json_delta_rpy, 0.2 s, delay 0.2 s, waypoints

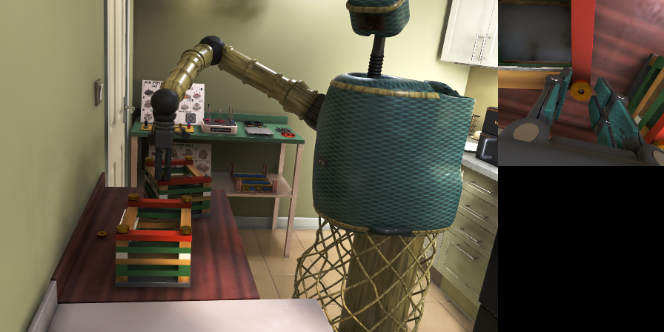R 678 -195 169, 0 0 -100, 24 97 0, 37. Base. Camera 990 1165 626, -40 -87 -29, -92 39 9

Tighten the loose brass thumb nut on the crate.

{"arm": {"position": {"x": -0.7, "y": 0.5, "z": -0.1}, "rotation": {"roll": 0.0, "pitch": 0.0, "yaw": -0.5}, "grip": 0.00}}
